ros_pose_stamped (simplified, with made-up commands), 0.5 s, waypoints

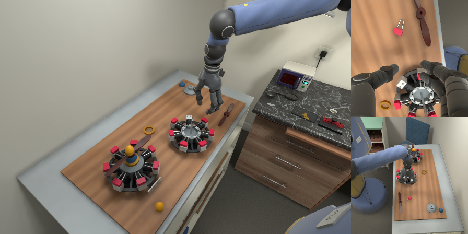R 669 -317 123, -1 1 -100, -100 9 1, 48, tips 0 -36 177, 15 34 178, -15 35 178. Base. Camera 249 267 672, 54 -51 -66, -66 -75 4
pose: {position: {x: 0.6694, y: -0.3171, z: 0.1230}, orientation: {x: 0.674, y: -0.739, z: -0.007, w: 0.000}}
gripper: {position: 0.0479}
thumb: {thumb_x: 0.0000, thumb_y: -0.0359, thumb_z: 0.1766}
index: {index_x: 0.0152, index_y: 0.0342, index_z: 0.1778}
middle: {middle_x: -0.0152, middle_y: 0.0346, middle_z: 0.1778}
base: {forward: 0.0000, left: 0.0000, turn_left: 0.000}

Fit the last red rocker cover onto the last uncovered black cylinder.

pose: {position: {x: 0.7035, y: -0.4064, z: 0.0776}, orientation: {x: 0.557, y: -0.831, z: -0.002, w: -0.001}}
thumb: {thumb_x: 0.0000, thumb_y: -0.0356, thumb_z: 0.1765}
index: {index_x: 0.0152, index_y: 0.0340, index_z: 0.1777}
middle: {middle_x: -0.0152, middle_y: 0.0354, middle_z: 0.1778}
base: {forward: 0.0001, left: 0.0000, turn_left: 0.001}
